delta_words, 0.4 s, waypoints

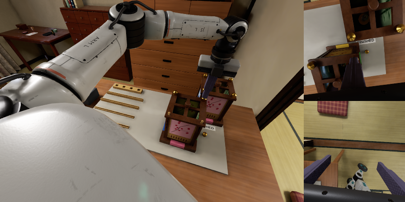R 632 122 -268, 0 100 0, -38 0 -92, 128. L 234 368 410, 0 100 0, 95 0 -32, 0. Base. Head 46 45. Camera 622, 0 70 71, 100 0 0

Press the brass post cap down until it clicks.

R left 1 up 1 tipaway 0 L up 4 tipaway 0 open 36 B500500500 E499500
